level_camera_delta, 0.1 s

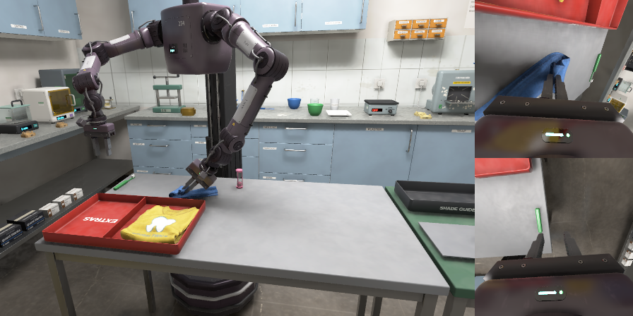R -564 357 1168, 0 100 0, -98 0 18, 40. L -210 480 1063, -68 71 18, -69 -70 18, 4. Base. Camera 509, -1 32 95, 100 2 0

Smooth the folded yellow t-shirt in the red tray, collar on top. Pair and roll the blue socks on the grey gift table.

R500500500500500500500 L498499500500500500514 B500500500
